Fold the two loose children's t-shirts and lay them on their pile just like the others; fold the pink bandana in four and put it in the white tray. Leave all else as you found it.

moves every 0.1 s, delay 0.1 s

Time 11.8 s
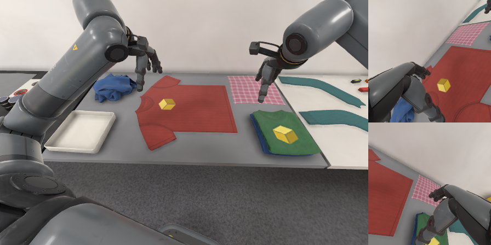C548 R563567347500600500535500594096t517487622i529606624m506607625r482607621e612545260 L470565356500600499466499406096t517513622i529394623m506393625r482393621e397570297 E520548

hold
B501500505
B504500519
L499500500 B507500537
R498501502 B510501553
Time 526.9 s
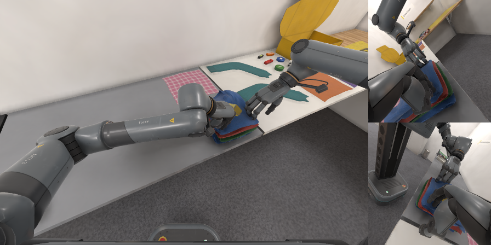C550 R577605349496600499405496469058t517510623i527584625m506585624r484584621e613536278 L535606333510599512410514459000t524456580i523453624m506456575r487460567e422580296 E500550

Rr500501500
R501502500
Rm500499500
L499503500
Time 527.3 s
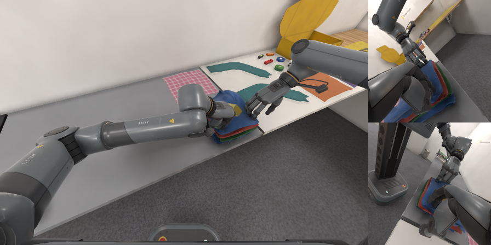C550 R577605349496600499405496469058t517510623i527584625m506585624r484585621e613536278 L535607333510599512410514459000t524456580i523453624m506456575r487460567e422580296 E500550

hold
R500502500m500500501
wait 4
R500497500 L499498501
R500492500 L499494501
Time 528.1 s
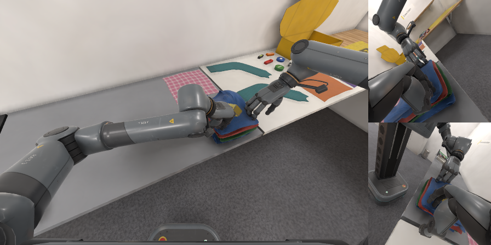C550 R577605349496600499405496469058t517510623i527584625m506584625r484585621e613536278 L534607333510599512410514459000t524456580i523453624m506456575r487460567e422581296 E500550

R500487500 L500488500
R500482500m500500499 L500483500
R500480500 L500480500
R499480501 L499479500
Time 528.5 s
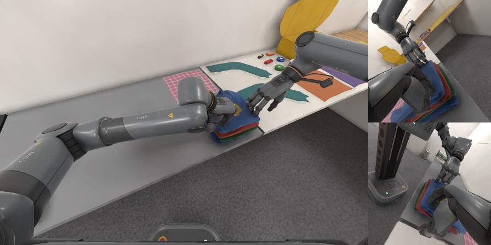C550 R577598349496600499405496469058t517510623i527584625m506584625r484585621e613534277 L534601333510599512410514459000t524456580i523453624m506456575r487460567e422578297 E500550

R498484503 L498481503499501499500
R497488507500501500500 L496485507
R493491512500502500500 L492488513499501498500
R491492518501503500500 L489489519498502498500
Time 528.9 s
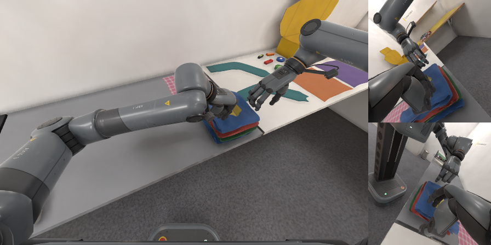C550 R576592351496600499405496470058t517510623i527584625m506584624r484585621e612532277 L533593335511599511410515460000t524456580i523453624m506456575r487460567e422575299 E500550

R489494522502503500500e488499515 L487490524498502498500
R488495522501503500500e486499517 L486492525498502498500
R489497520501502500500 L487495524498501498500
R490499518502502500500 L488497523499501498500
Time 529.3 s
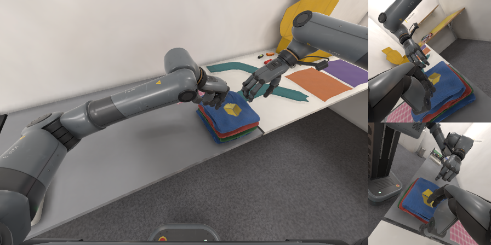C550 R571590360496600500403496474058t517510623i527584625m506584624r484585621e608532284 L528590345514599508409516462000t524456580i523453624m506456575r487460567e419571299 E500550

R491500516502503500500 L490499522
R491500515502503499500 L490500522
R491500515502503499500 L490501521
R492501514502503499500 L490501521
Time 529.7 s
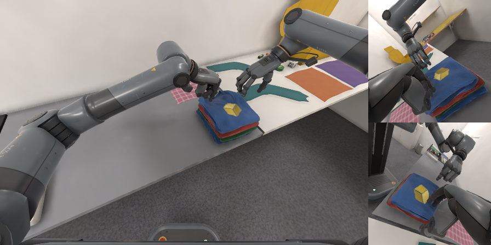C550 R567590368497600503402498478058t517510623i527584625m506584624r484585621e603534289 L523589355516598507409517463000t524456580i523453624m506456575r487460567e418570299 E500550

R493501512502502500500 L492501519
R494501509502502500500 L493501516
R496501506 L495501511
R497501504 L496500508
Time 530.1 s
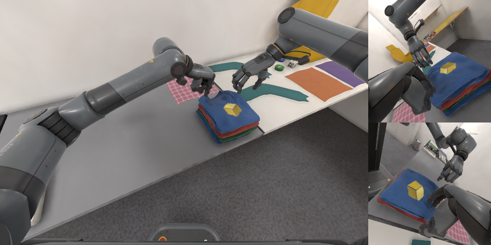C550 R564590372497600505402499481058t517510623i527584625m506584624r484585621e600535292 L519590362516598507409517463000t524456580i523453624m506456575r487460567e419568300 E500550

R498500502 L498500504
hold
R500500500
hold
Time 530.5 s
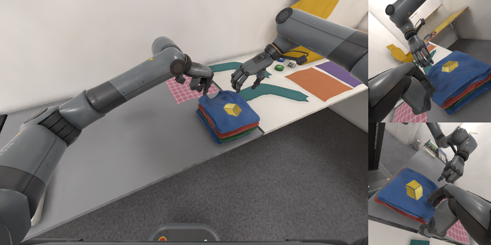C550 R564590373497600505402499481058t517510623i527584625m506584624r484585621e599535293 L519590364516598507409517463000t524456580i523453624m506456575r487460567e420568300 E500550

R500501500 L500501500
R499506500 L500507501
R499511500 L500513501
R499513500 L501516501
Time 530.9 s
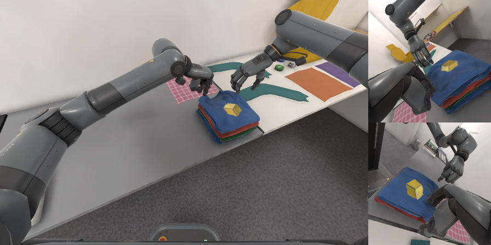C550 R564592374497600506402499482058t517510623i527584625m506584624r484585621e598536293 L519592364516598507409517463000t524456580i523453624m506456575r487460567e420569300 E500550

R499513500 L501515501
R499513500 L501515501
R499513501 L501515501
R500513501 L501516501
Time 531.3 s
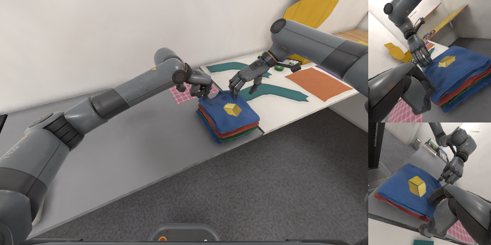C550 R563598374497600505402498481058t517510623i527584625m506584624r484585621e598538294 L519599365516598507409517463000t524456580i523453624m506456575r487460567e420572299 E500550

R500514500 L501515501
R499514500 L501514501
R499512500 L500514501
R499508501 L500510500
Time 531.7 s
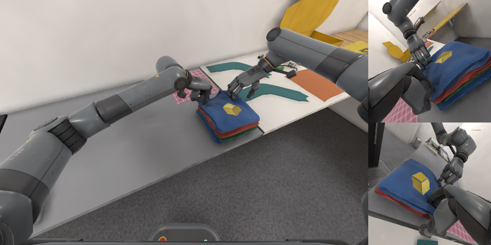C550 R563604374497600505402498481058t517510623i527584625m506584624r484585621e598541294 L520605365516598507409517463000t524456580i523453624m506456575r487460567e421574299 E500550

R500502500 L500506500
Rm500500501
hold
R500502501
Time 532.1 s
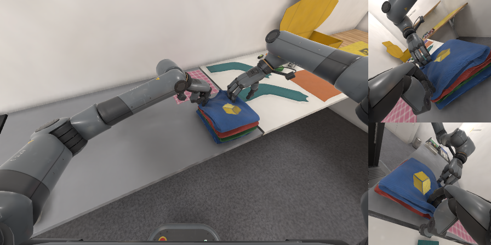C550 R563605374497600506402498481058t517510623i527584625m506584624r484585621e598542295 L520607366516598507409518463000t524456580i523454623m506456575r487460567e421575298 E500550

R500503501i500501500m500501500
L500503500
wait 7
Rm500501500 Li500499500
hold
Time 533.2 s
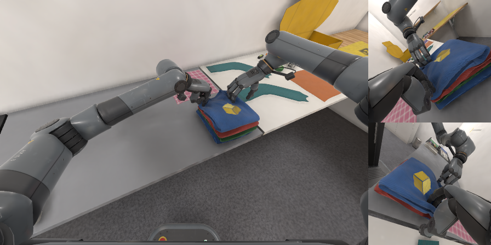C550 R563605374497600506402498481058t517510623i527584625m506584625r484585621e597542295 L520607366516598507409518463000t524456580i523454623m506456575r487460567e421576298 E500550

hold
Li500498501
hold
hold
hold
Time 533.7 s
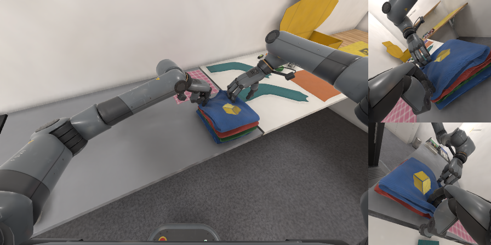C550 R563605374497600506402498481058t517510623i527584625m506584624r484585621e597542295 L520607366516598507409518463000t524456580i523454623m506456575r487460567e421576298 E500550

Li500499500
hold
Rm500501501 Li500500499
hold
Li500502499
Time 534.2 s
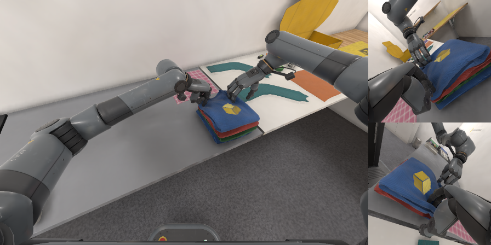C550 R563605374497600506402498481058t517510623i527584625m506584624r484585621e597542295 L520607366516598507409518463000t524456580i523454623m506456575r487460567e421576298 E500550

Li500503499
Li500504499
Li500505498
Li500505498
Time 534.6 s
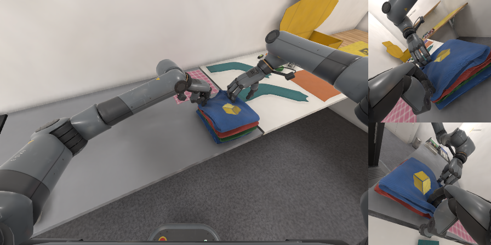C550 R563605374497600506402498481058t517510623i527584625m506584625r484585621e597542295 L520607366516598507409518463000t524456580i523456622m506456575r487460567e421576298 E500550

Li500505498
Rm500502500
Li500504498
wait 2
Rm500501500
Li500502499
Ri500500501
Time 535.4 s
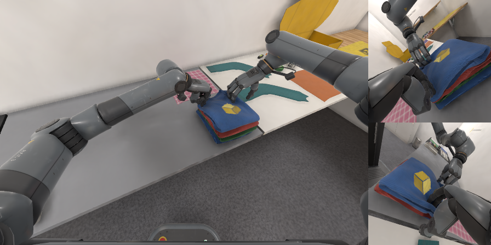C550 R563605374497600506402498481059t517510623i527584625m506585625r484585621e597542295 L520607366516598507409518463000t524456580i523460620m506456575r487460567e421576298 E500550

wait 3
Rm500500499
Ri500500499 Li500501499
hold
Rm500500501 Li500501500
Li500501500
hold
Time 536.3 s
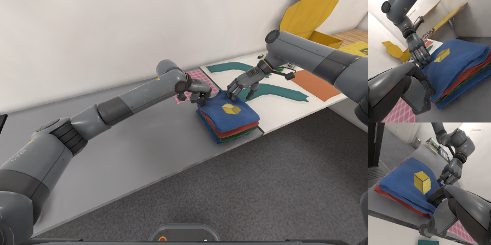C550 R563605374497600506402498481058t517510623i527584625m506584624r484585621e597542295 L520607366516598507409518463000t524456580i523460621m506456575r487460567e421576298 E500550

hold
Ri500501500
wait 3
Li500501500
hold
hold
Lt500499500i500500499
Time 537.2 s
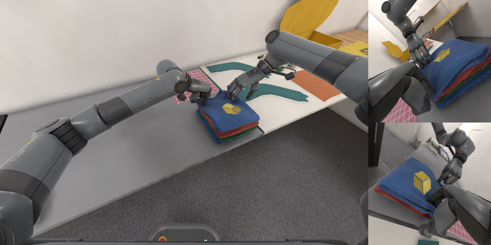C550 R563605374497600506402498481058t517510623i527584624m506584625r484585621e597542295 L520607366516598507409518463000t523457581i523458622m506456575r487460567e421576298 E500550

hold
Rm500501500 Li500501499
R501502500
hold
Li500501499
R500500500i500500501 L501500500
R500495500 L501495500i500500499
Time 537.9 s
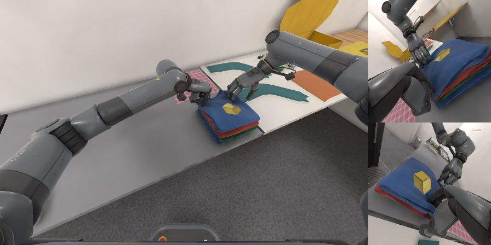C550 R563605374497600506402498481058t517510623i527584624m506585624r484585621e598542295 L520607366516598507409517463000t523458581i523456623m506456575r487460567e421576298 E500550

R500488500 L501489500
R500482500 L501482499
R500477500 L501477499i500499500
R499475500i500500499 L499475500
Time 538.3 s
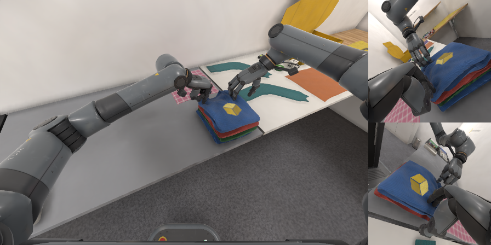C550 R563599374497600505402498482059t517510623i527584625m506585625r484585621e598540294 L520602365516598507409517463000t523458581i523455623m506456575r487460567e421574299 E500550

R500477501500503500500m500499500 L500475501500498500500i500498501
R502482501500509500500 L501480501499493501500
R505487502500514500500e510489491 L503484502498489501500
R510490504500517500500 L506486504498487501500
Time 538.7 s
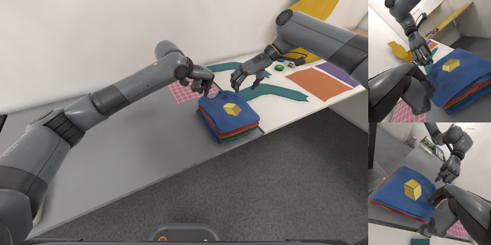C550 R564590374498600506400499490058t517510623i527584624m506584625r484585621e600537292 L520592366515599507412516456000t523456581i523453624m506456575r487460567e421570300 E500550

R514491505499518500500 L508488506499486501500
R517492506499518500500 L509490507499485501500
R517494506500517500500 L510492507498485501500
R517496506500518500500 L510493506498486501500
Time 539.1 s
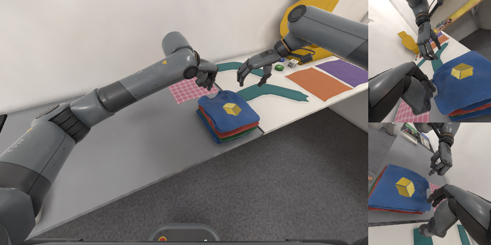C550 R570586377499600505402499517058t517510623i527584624m506584625r484585621e604533288 L523587368511599508423514438000t523456581i524452624m506456575r487460567e425567303 E500550

R515497505500518500500r500499500 L510495505498486501500
R513498504500518501500 L509498505499486501500
R511499504500518501500e507491490 L508500504499486501500
R510500504499518500500e506492489 L508500504498485501500
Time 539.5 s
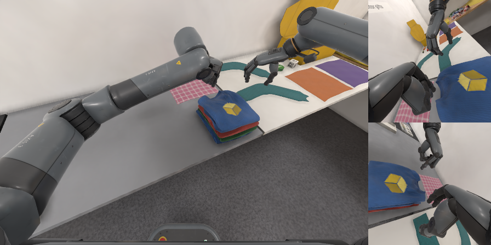C550 R576585379500600504410498543058t517510623i527584624m506584625r484584621e608532283 L527586371508599507438511422000t523456581i524452624m506456575r487460567e432566305 E500550

R509499503499518500500i500499500e506493490 L508500504498485501500
R510501503500518500500 L508500504499486501500
R510500503500518500500 L508499503499486501500
R509499503500518500500 L508500503498486501500
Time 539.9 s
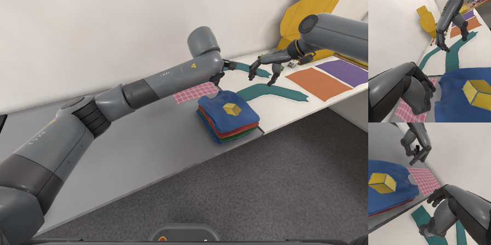C550 R580585380500600503425498566058t517510623i527584624m506584625r484584621e611528279 L531586373506600506456508410000t523456581i524452624m506456575r487460567e439564306 E500550

R509499503500518500500 L507500504498486501500
R508500503500517500500 L507500504499486502500
R508500503500518500500 L508500503499485502500
R507500502499518500500 L508500503498485501500
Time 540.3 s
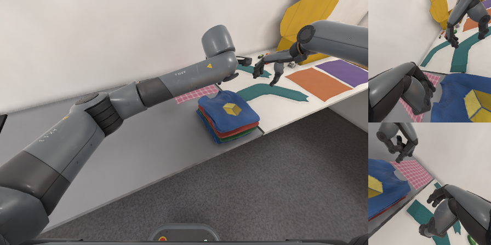C550 R584585382501600502446498584058t517510623i527583624m506584625r484584621e613526275 L534586374502600504477504403000t523456581i524452624m506456575r487460567e448562307 E500550

R507499502499518500500t500501500m500499500r500499500 L507500503498486501500
R506499502500518500500 L507500503498486501500e521490499
R505500501500517500500e500494497 L507500503499486501500e521489498
R505500501500515500500 L506500503499488501500
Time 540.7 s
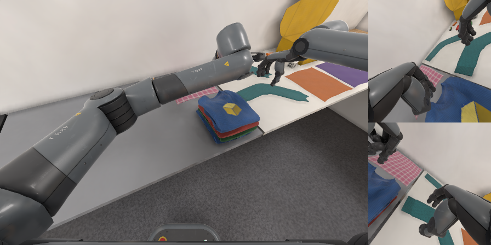C550 R587585382501600501470499595057t517510623i527583624m506583625r484583621e613525273 L537585376500600501499501400000t523456581i524452624m506456575r487460567e457559307 E500550

R504500501500512500500 L504500502499491501500
R502500500500509500500 L503500501499494500500
R501499500500506500500 L502500501500496500500
R500500500
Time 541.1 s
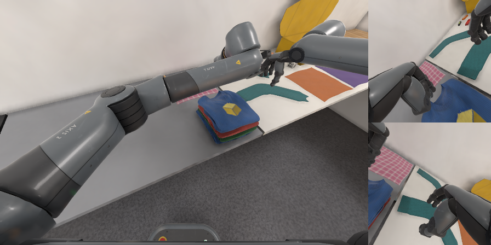C550 R589585383500600501486499599057t517510623i527583624m506583625r484583621e613523272 L539586376500600500511500401000t523456581i524452624m506456575r487460567e464556305 E500550

L500500499500499500500
L500500499
hold
Lt500500501i500499501
Lt499500513i501492503m500499507r500501503
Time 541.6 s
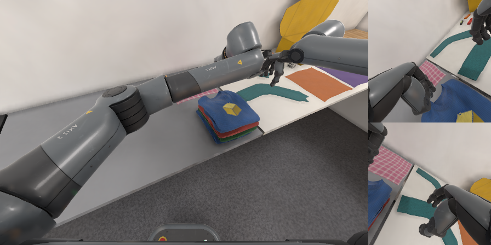C550 R589585383500600501487499599057t517510623i527583624m506583625r484583621e613523272 L539586376500600500513500401000t523456581i524452624m506456575r487460567e465556305 E500550

Lt497514534i503471505m500493526r501501519
Lt493541541i505451501m500467545r499479546
Lt495553528i505453497m500443540r496445551
Lt497544509m500444522r495441535
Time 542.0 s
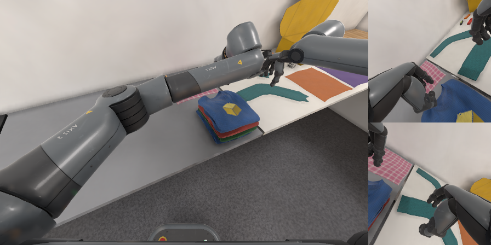C550 R589585383500600501487499599057t517510623i527583624m506583625r484583621e613523272 L539586376500600500513500401034t519479620i527415628m506440613r487454601e465556305 E500550

Lt500520499i501486496r496457510
Lt500508499
Lt500504499r499489498
R501500499 L501500500 B500500501
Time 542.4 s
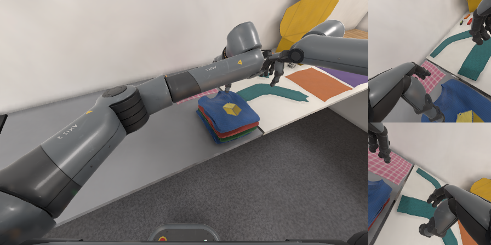C550 R589585383500600501487499599057t517510623i527583624m506583625r484583621e613523272 L539586376500600500513500401096t517511622i529396624m506394625r483400623e465556305 E500550

Lm500499500 B504500507
Lr500498499 B514500521
R498500502 L497501502 B526501538
R495502506499500499500 B536501548
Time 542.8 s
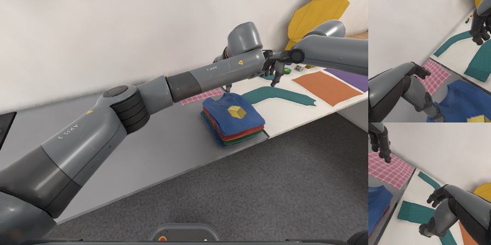C550 R589585383500600501487499599057t517510623i527583624m506583625r484583621e614524270 L539585377499600501513501401096t517513622i529395624m506393625r482393621e467556306 E500550

L496503505 B542501552
B542501553
B537501551
R499498498 B528500540
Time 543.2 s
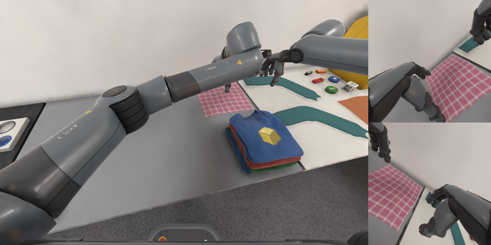C550 R588586383501600500487500599057t517510623i527583624m506583625r484583621e614523267 L539586376499600499513500401096t517513622i529395624m506393625r482393621e467556303 E500550

B518500524
R502498497 L502498497
R504498495 L504498496
R504498495
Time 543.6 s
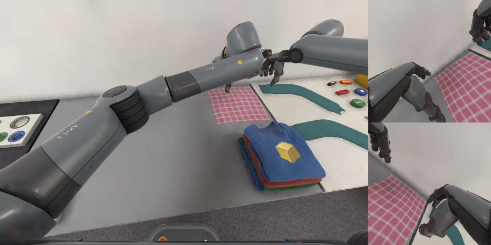C550 R589586383501600500487500599057t517510623i527583624m506583625r484583621e613523272 L539586376500600499513499401096t517513622i529395624m506393625r482393621e466556304 E500550

hold
hold
R498501502
hold
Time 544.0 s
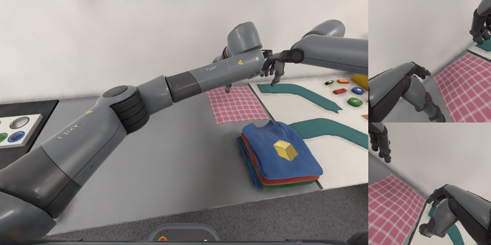C550 R589585383501600500487500599057t517510623i527583624m506583625r484583621e614523272 L539586376500600500513500401096t517513622i529395624m506393625r482393621e466556305 E500550

hold
hold
hold
Lt500499500i500499500m500501500r500501500
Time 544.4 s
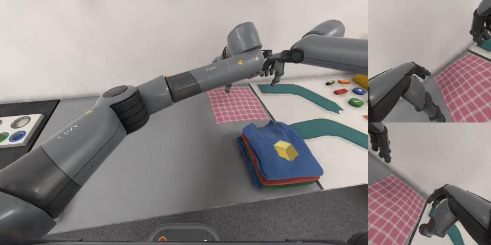C550 R589585383501600500487500599057t517510623i527583624m506583625r484583621e613523272 L539586376500600500513500401096t517513622i529395624m506393625r482393621e466556305 E500550

R500501500i500499500 L500501500t500497501i500502501m500503500r500503500
R500501500 L500502500i500502501
R499502501t500501500r500499500 L500503501t500495502r500503500
R499504501m500499500 L500505502t500497501r500504500
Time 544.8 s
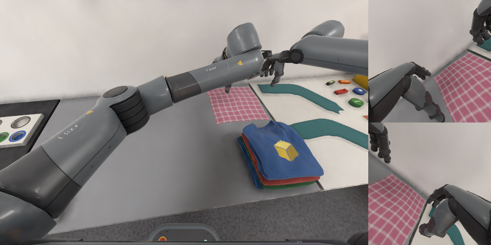C550 R589586383501600500487500599056t517510623i527583624m506583625r484583621e613523272 L539586377500600500513500401096t517510623i529397624m506395625r482396621e466556305 E500550

R499507501m500499500 L500507502t500491502i500504501m500503500r500505500
R499508502t500505500i500497500r500499500 L500509502501500500500t499499500i500503500m500502500r500502500
R499509502t500501500i500499500 L500510502t499496500i500505500m500505500r500505500
R499510502501500500500t500504500i500497500m500498500 L500511502t500498499i500503499m500505500r500505500
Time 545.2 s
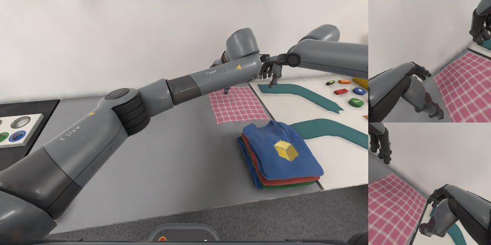C550 R588589384501600500487500599053t517513623i527581624m506583625r484582621e613524273 L539590378499600501513501401088t517504624i528401625m506398624r483400621e466557305 E500550

R500512502t500499500i500499500m500499500r500499500 L500512502i500504500m500507500r500505500
R500513502m500499500 L500513502t500497500i500505500m500505500r500505500
R500513502t500499500m500499500r500499500 L501514503501500500500t500495500i499506500m500505500r500505500
R499514503 L501515503t500495500m500505500r500505500
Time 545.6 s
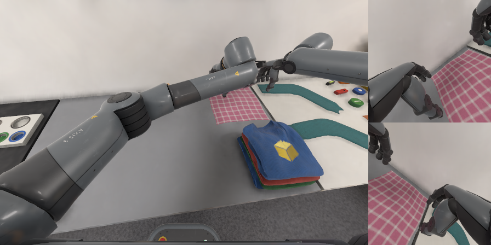C550 R588594385501600501488499599051t517513623i527580624m506581625r484581621e613526275 L539595379499600501513501401078t517501624i528406625m506405624r483407621e466559304 E500550

R498515503501499501500t500501500r500499500 L500516502t500496500i500505500m500505500r500505500
R499515502 L499516503t500496500i500505500m500505500r500505500
R499516502r500499500 L500516503t500496500i499505500m500505500r500505500
R499518503i500499500m500499500 L500518503t500496500i500505500m500505500r500505500
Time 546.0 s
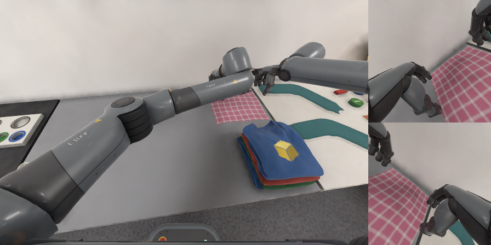C550 R588601386500600502487498599050t517514623i527580624m506581625r484581621e612529276 L540602380499600501513501401067t517495624i527413625m506411624r484413621e467562303 E500550

R499520503r500499500 L500520503t500496500i500505500m500505500r500505500
R499520503t500505500i500497500m500498500e496505507 L500520503t500496500i500505500m500505500r500505500
R499517503t500501500i500499500m500499500 L500517503t500496500i500505500m500505500r500504500
R499513502 L500513502t500496500m500505500e502501499
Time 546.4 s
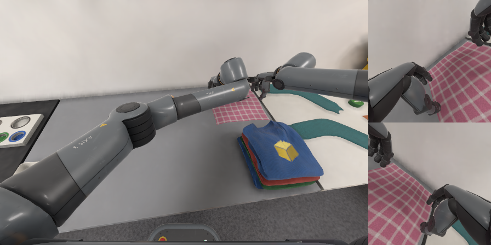C550 R588609387500600502487498599047t517516623i526578624m506579625r484580621e611532279 L540611381499600501513501401056t517491624i527419625m506417624r484419621e469565302 E500550

R500510501t500498500i500501500 L500510501t500496500m500503500e499499500
R500504501 Lt500495500i500503500e498499500
Lt500486498i499508499m500504499
Lt500498500i500501500m500501500
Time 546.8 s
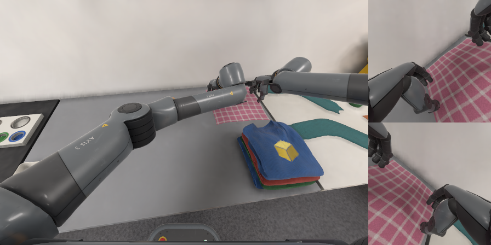C550 R587613388500600502487498599048t517515623i526579624m506579625r484580621e610534281 L540614382499600501513501401047t517486624i526422625m506421625r484420621e469565301 E500550

R500500499 Lt500502500i500497500
R500501499 L500501500m500498501
R500505499 L500505500m500499500
R499509499 L500510500
